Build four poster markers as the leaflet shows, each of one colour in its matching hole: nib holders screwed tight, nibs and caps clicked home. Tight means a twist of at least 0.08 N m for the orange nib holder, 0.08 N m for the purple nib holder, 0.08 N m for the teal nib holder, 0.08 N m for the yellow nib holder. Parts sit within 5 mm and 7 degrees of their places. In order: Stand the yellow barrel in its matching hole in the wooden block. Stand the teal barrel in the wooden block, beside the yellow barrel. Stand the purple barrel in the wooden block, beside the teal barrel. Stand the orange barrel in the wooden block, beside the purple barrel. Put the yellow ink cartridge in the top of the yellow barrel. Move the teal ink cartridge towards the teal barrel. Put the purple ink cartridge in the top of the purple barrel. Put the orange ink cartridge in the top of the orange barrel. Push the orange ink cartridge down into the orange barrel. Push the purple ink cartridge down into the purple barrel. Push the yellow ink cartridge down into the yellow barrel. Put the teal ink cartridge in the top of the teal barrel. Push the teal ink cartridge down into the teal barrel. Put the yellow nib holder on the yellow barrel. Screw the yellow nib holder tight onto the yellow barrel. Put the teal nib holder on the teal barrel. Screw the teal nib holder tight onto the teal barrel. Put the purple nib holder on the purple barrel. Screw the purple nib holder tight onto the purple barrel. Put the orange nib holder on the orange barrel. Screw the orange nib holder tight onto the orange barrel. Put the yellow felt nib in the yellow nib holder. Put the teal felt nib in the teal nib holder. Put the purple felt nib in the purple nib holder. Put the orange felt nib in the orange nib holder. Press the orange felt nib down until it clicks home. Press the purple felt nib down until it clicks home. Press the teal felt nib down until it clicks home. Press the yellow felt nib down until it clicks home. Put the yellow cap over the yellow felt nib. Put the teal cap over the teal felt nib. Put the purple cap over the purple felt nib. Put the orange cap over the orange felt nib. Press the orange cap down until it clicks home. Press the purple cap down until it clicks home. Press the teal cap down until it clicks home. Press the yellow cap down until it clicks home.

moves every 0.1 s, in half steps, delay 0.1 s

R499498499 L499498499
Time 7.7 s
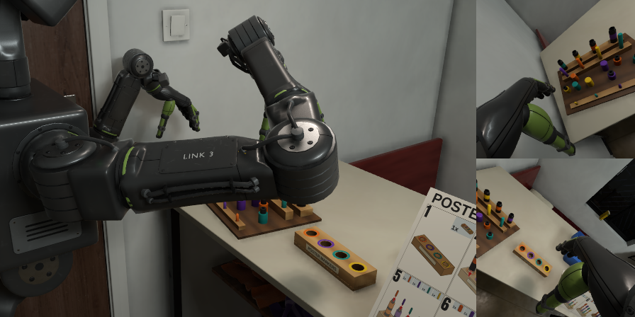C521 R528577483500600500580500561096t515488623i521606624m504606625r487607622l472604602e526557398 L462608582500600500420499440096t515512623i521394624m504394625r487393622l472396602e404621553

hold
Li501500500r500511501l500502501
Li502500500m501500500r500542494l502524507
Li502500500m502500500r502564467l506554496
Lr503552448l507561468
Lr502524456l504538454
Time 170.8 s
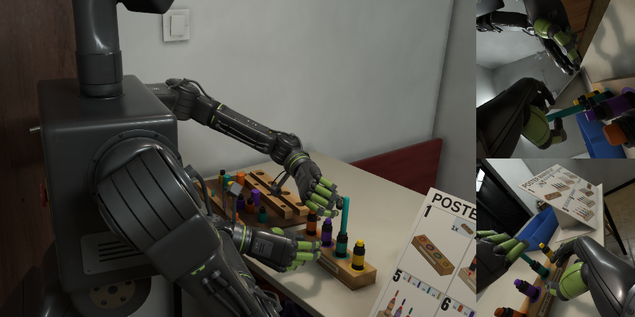C521 R543638488575528560562501422032t515523624i523570626m506571626r490540566l479539560e511630408 L561623496584537459541507591013t517473607i518433608m506457574r490460566l478461560e465576553

L493460500
L496458498
L496460498500498500500
L498470497495492506500
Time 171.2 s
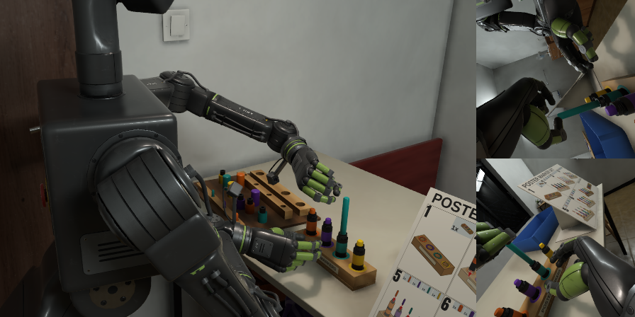C521 R543638488575528560562501422032t515523624i523570626m506571626r490540566l479539560e511630408 L560615496584537460540507591013t517473607i518433608m506457574r490460566l478461560e463572555

L499478496489484512500
L499486496486478515500
L499490496485474517500
L498492494484472518500
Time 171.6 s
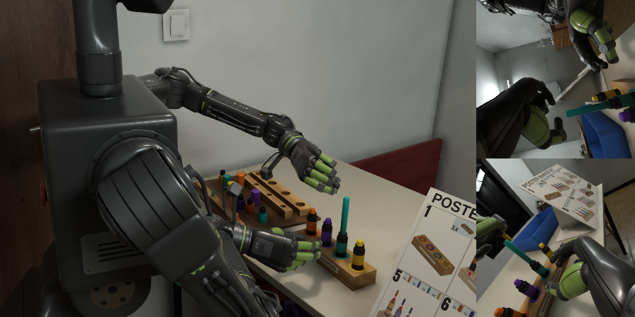C521 R543638488575528560562501422032t515523624i523570626m506571626r490540566l479539560e511630408 L560612496585543469525520595013t517473607i518433608m506457574r490460566l478461560e460570556

L499490496482472520500
L499490496482472520500
L499490496484472518500
L499490496484472518500
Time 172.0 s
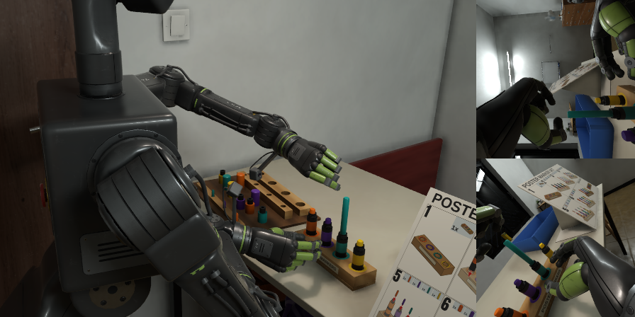C521 R543638488575528560562501422032t515523624i523570626m506571626r490540566l479539560e511630408 L560611496583552481500534594013t517473607i518433608m506457574r490460566l478461560e457570557

L501490494484472518500
L501492494484472518500
L501490494484472518500
L502490496484472518500
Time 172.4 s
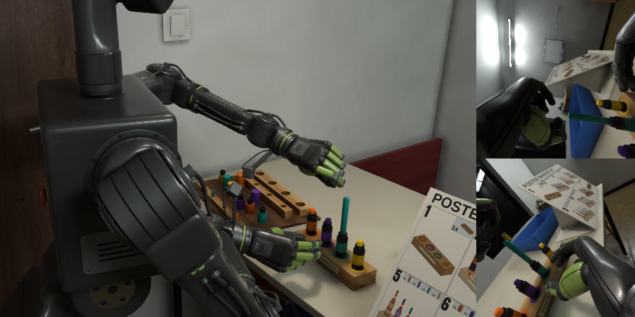C521 R543638488575528560562501422032t515523624i523570626m506571626r490540566l479539560e511630408 L560610496578562491475544586013t517473607i518433608m506457574r490460566l478461560e456568557

L502490496484472518500
L501490494482472520500
L501490494484472518500
L504492495484474518500
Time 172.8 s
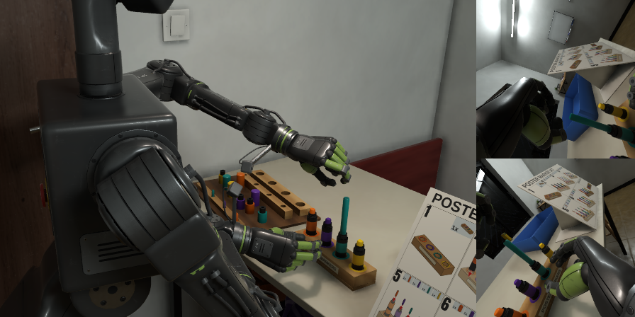C521 R543638488575528560562501422032t515523624i523570626m506571626r490540566l479539560e511630408 L560608496569572498452549573013t517473607i518433608m506457574r490460566l478461560e457566557

L504490495484474518500
L505490497484472518500
L504490495484472518500
L504492495484472518500
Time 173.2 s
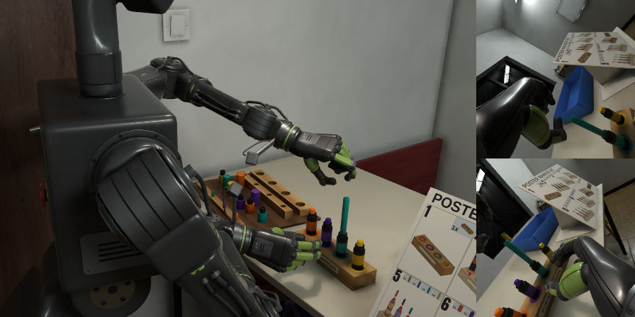C521 R543638488575528560562501422032t515523624i523570626m506571626r490540566l479539560e511630408 L561607496558581501431548554013t517473607i518433608m506457574r490460566l478461560e460564556

L505490497484472518500
L503490498484472518500
L505492497484472518500
L505492497485472520500
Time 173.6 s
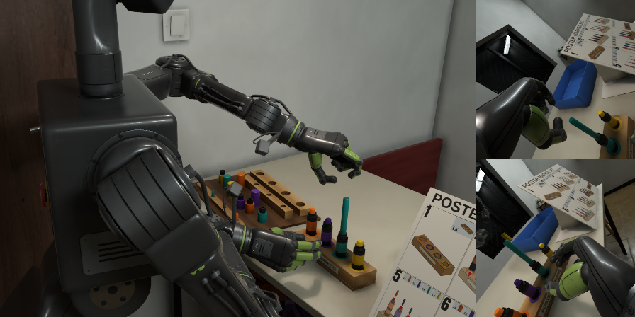C521 R543638488575528560562501422032t515523624i523570626m506571626r490540566l479539560e511630408 L562606496546589501416543532013t517473607i518433608m506457574r490460566l478461560e464563555

L505492497485472520500
L506492498484472518500
L506494498484472518500
L506496498482472520500
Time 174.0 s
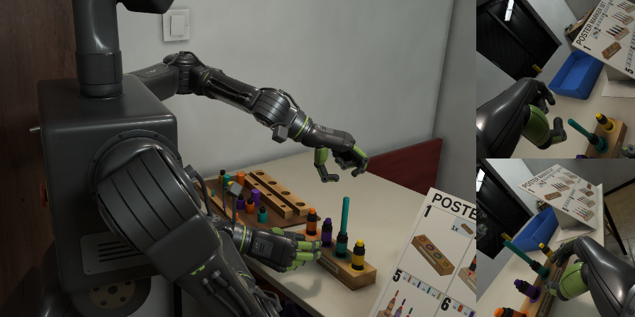C521 R543638488575528560562501422032t515523624i523570626m506571626r490540566l479539560e511630408 L563606496532595498406532508013t517473607i518433608m506457574r490460566l478461560e470561553

L505498497484474518500
L502498496491484511500
hold
hold
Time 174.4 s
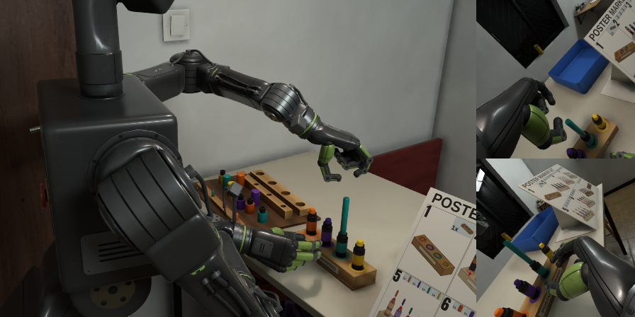C521 R543638488575528560562501422032t515523624i523570626m506571626r490540566l479539560e511630408 L563606495524597494403524494013t517473607i518433608m506457574r490460566l478461560e473560551

hold
Lt513494502i499491505m500500506r500500501
Lt535477500i499470510m498490531r500500517l501501506
Lt546458489i503445503m497447551r496473548l497492530
Lt536445475i506438486m498403530r493421546l487457544
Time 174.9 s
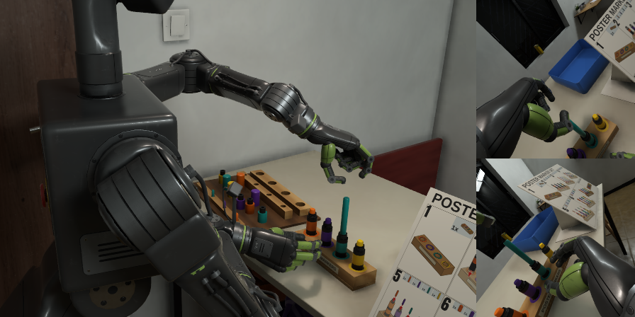C521 R543638488575528560562501422032t515523624i523570626m506571626r490540566l479539560e511630408 L563606495524597494403524494015t551454608i517402618m504446608r490459587l480461570e473560551

Lt509444467i508456480m500402495r493402516l478425523
Lt490460474i507479485l484426495
Lt492482485i504497497m501488492l494461487
Lt497500500i499512511m500508506r500491493l500486490
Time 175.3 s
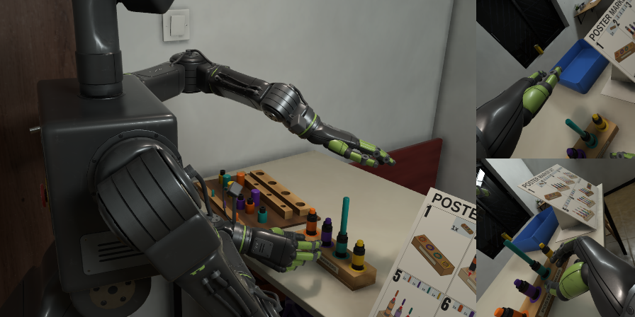C521 R543638488575528560562501422032t515523624i523570626m506571626r490540566l479539560e511630408 L563606495524597494403524494028t560398574i526358599m504351606r483363605l459383590e473560551

Lt497514510i492540526m499548521r501519512l501504504
Lt488528515i491572526m500588498r504566514l506539514
Lt475540510i495579513m502588466r506594481l515574497
Lt467542498i499553501m503555450r506573453l516570467
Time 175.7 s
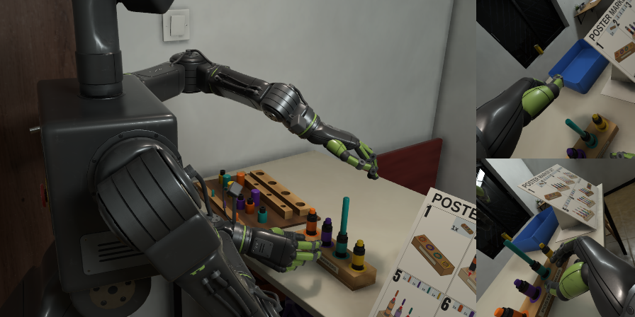C521 R543638488575528560562501422032t515523624i523570626m506571626r490540566l479539560e511630408 L563606495524597494403524494000t548423588i516426629m504439610r487427616l472421604e473560551

Lt474531495i500522497m502517465r503533453l505539458
Lt485516495l505510475
Lt494506495i500502499m500501496r500501493l504500491
L501500497t497502497i501503499r500500496l502500496
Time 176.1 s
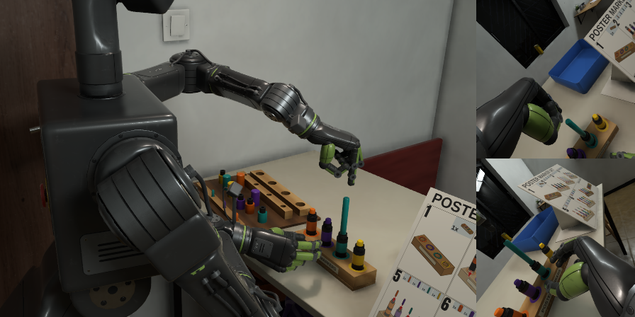C521 R543638488575528560562501422032t515523624i523570626m506571626r490540566l479539560e511630408 L563606495524597494403524494000t523454583i517449626m506456575r490460569l477462563e473560551

L500516500t498502498
L499534503i500502500e498512501
L497532502t499501499
L497520499i500501500
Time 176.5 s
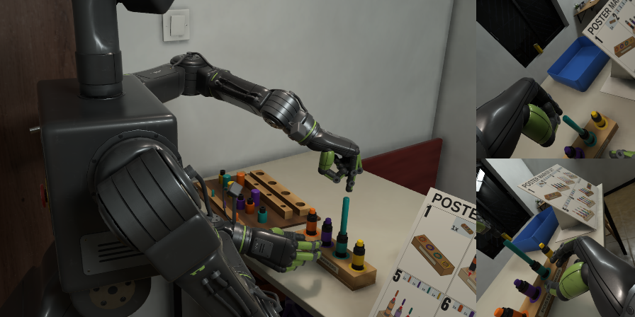C521 R543638488575528560562501422032t515523624i523570626m506571626r490540566l479539560e511630408 L563611496524597494403524494000t521456581i517452624m506457574r490460567l478461560e473562551

L498516497
L498518497
L498518497
L496520498
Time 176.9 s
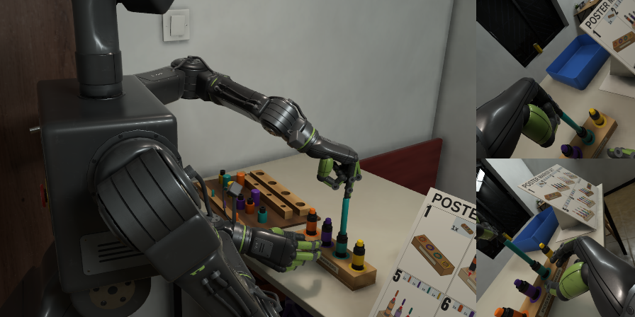C521 R543638488575528560562501422032t515523624i523570626m506571626r490540566l479539560e511630408 L563614496525597494403525495000t521456580i517452625m506457574r490460567l478461560e473564551

L496524498
L496524498
hold
hold
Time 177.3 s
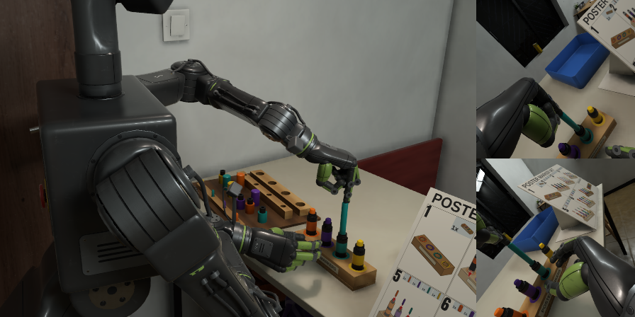C521 R543638488575528560562501422032t515523624i523570626m506571626r490540566l479539560e511630408 L563617496525597494403525495000t521456580i517452625m506457574r490460567l478461560e473566551

L497508499
hold
L497510499
L499520498
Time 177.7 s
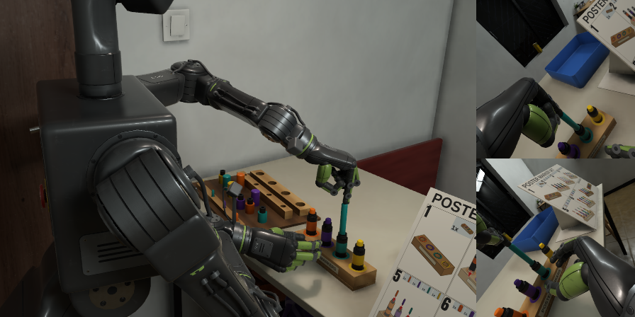C521 R543638488575528560562501422032t515523624i523570626m506571626r490540566l479539560e511630408 L563617496525597494403525495000t521456580i517452625m506457574r490460567l478461560e473566551

L499532498
L498540497
L496540498
L497528499i500501500
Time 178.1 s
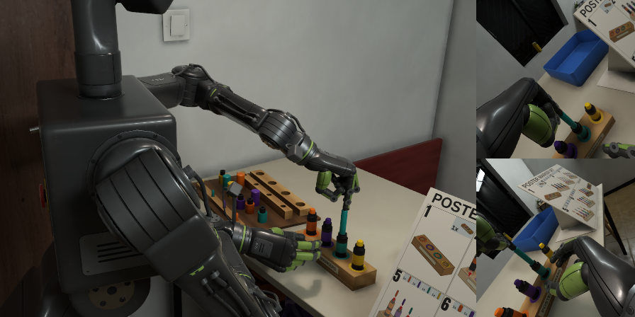C521 R543638488575528560562501422032t515523624i523570626m506571625r490540566l479539560e511630408 L563622496525597494403525495000t521456580i517452625m506457574r490460567l478461560e473569551

hold
hold
hold
L498526497
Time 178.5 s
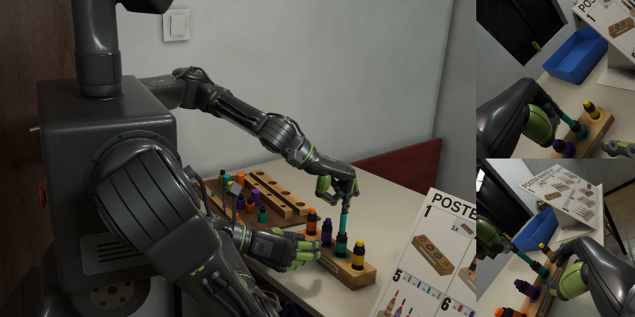C521 R543638488575528560562501422032t515523624i523570626m506571626r490540566l479539560e511630408 L563623496525597494403525494000t521456580i517453624m506457574r490460567l478461560e473569551

L496542498
L496550498i499499500e502522496
L496550498e502520496
L496550498i499498501
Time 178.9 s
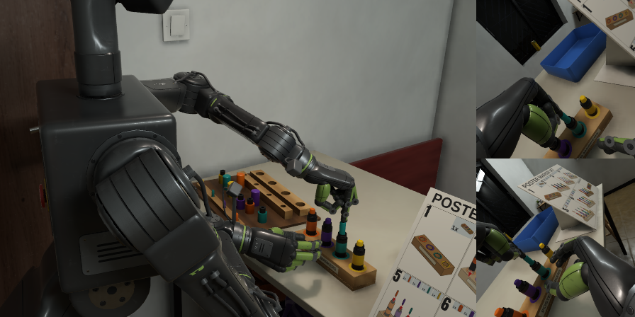C521 R543638488575528560562501422032t515523624i523570626m506571626r490540566l479539560e511630408 L563630496525597494403525495000t521456580i517454624m506457574r490460567l478461560e474573550

L496548498
L496534498
L494526499
L494508499
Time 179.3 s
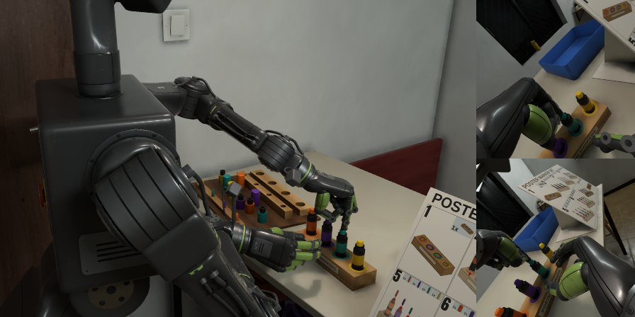C521 R542638488575528560562501422032t515523624i523570626m506571626r490540566l479539560e511630408 L563633496526596494404526495000t521456580i517452625m506457574r490460567l478461560e474575550

L497486499
L500466500
L501454497i500501500
L498466497
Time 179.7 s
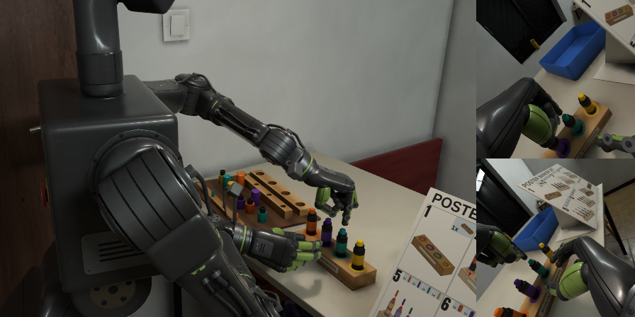C521 R543638488575528560562501422032t515523624i523570626m506571626r490540566l479539560e511630408 L563628496524597494403524494000t521456580i517451625m506457574r490460567l478461560e474572551

hold
L499494498
hold
hold
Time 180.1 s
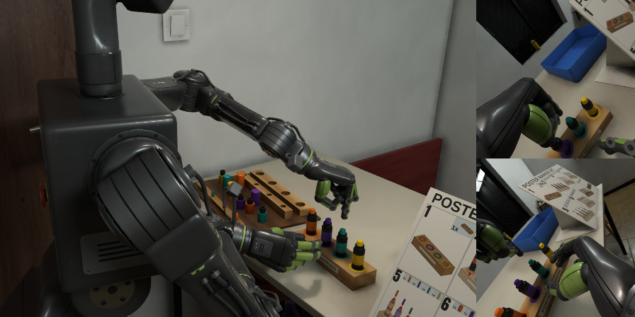C521 R543638488575528560562501422032t515523624i523570626m506571626r490540566l479539560e511630408 L563626496524597494403524494000t521456580i517453624m506457574r490460567l478461560e473571551

hold
Lt500500502i500497501
Lt499501516i499483504m500499511
Lt497518537i501463504m499489531
Lt495546541i504456501m499460547
Lt496550527i505464498m501441538l501500500
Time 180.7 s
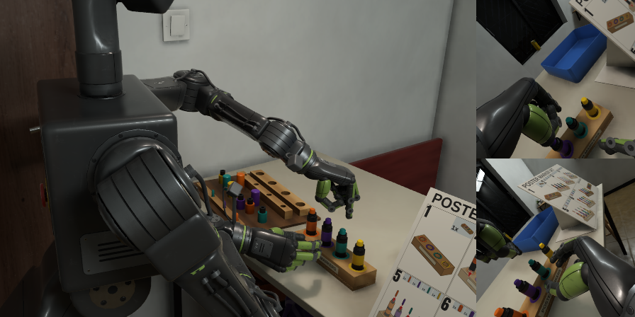C521 R543638488575528560562501422032t515523624i523570626m506571626r490540566l479539560e511630408 L563626496524597494403524494007t519463607i517429629m505453596r490460567l478461560e473571551

Lt497537507i505478497m502449518
Lt499518497i504487497m501476502
Lt499508498i502491497m500490499
Lm500496500
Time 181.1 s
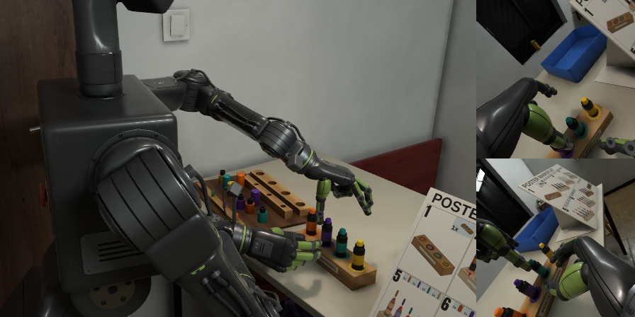C521 R543638488575528560562501422032t515523624i523570626m506571626r490540566l479539560e511630408 L563626496524597494403524494095t515509624i523400626m506398625r490460567l479461560e473571551

hold
R501498497 L499498498t500494501i501500499m500505500
R508500487500504500500 L491498511500496500500t500489501i501509499m500512500e488490508
R520500472500508500500 L479498529499492503500t500485501m500512500
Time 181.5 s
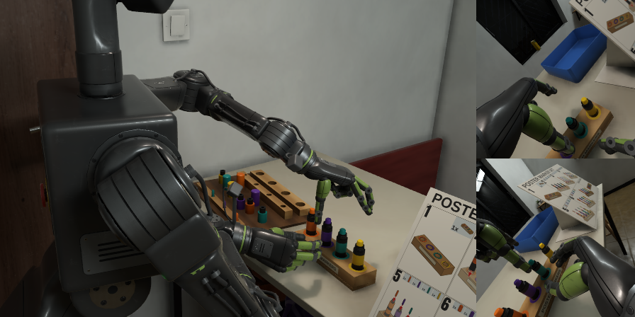C521 R544638487575528559562501421032t515523624i523570626m506571626r490540566l479539560e512630407 L562626497524597494403524493090t515506624i524402627m506399625r490460567l479461560e473570551

R533500456500514500500 L466496552499486503500t500487500m500512500
R542502445502518499500e515498473 L453496573499482506500t500488500i500509499m500512500
R538504450502516499500 L444498584499478506500t500487500i500513500m500512500
R530502463499512498500 L442498588499476506500t500486500i500514500m500512500
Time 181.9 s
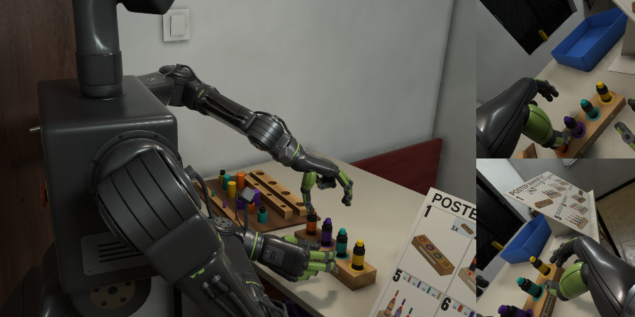C521 R552639477582527551553502415032t515523624i523570626m506571626r490540566l479539560e514630402 L553626512522598496404521481060t515490624i524415625m506415625r490460567l479461560e460568556

R516502477499508498500 L442500588497476507500t500489500i500512500m500512500
R506498491 L443498590497476507500t500497500i500502500m500502500r500500499l500500499
L443498590500476507500t500501500i500501500m500502500
L441500591500476507500t500501500i500501500m500501500e426488505
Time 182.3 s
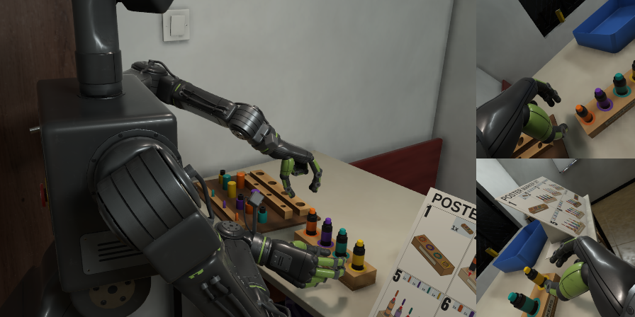C521 R554639474584527548550501413032t515523624i523570626m506571626r490540566l479539560e515630401 L540626532518598498408516463044t515482624i524424625m506423625r490460566l478461559e442567559

L441500591499476506500t501487498i499508499m500508498r500500498l501499499e430488500
L443500590499476506500t500498500i500501500m500501500r500500501l501500500e433490497
L443502590497476507500t501487498i499506500m500506499r500500499l500500499e438492494
L443504590498476508500t499504501i500499501m500500501r500500501l500500501
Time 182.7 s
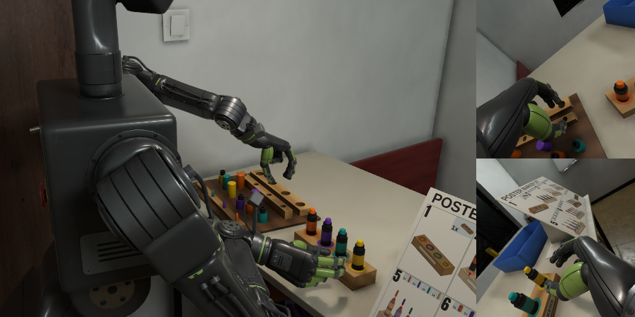C521 R554639474584527548550501413032t515523624i523570626m506571626r490540566l479539560e515630401 L527627552514599499416511447033t515476624i523428625m506427625r490460565l479461559e428565559

L443504590500476507500
L443504590499476506500m500498501
L442504588499476506500
L440506589499476506500
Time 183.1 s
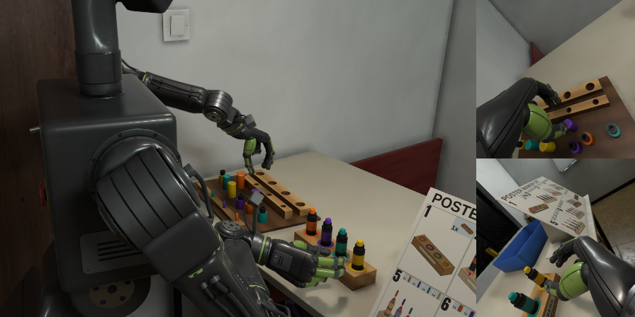C521 R554639474583527548550501413032t515523624i523570626m506571626r490540566l479539560e515630401 L515628572509600500426507433036t515479625i523428626m506428625r490460566l479461560e418564557

L441510591500476507500
L443512590500476507500
L444516589499476506500
L444520589499476506500
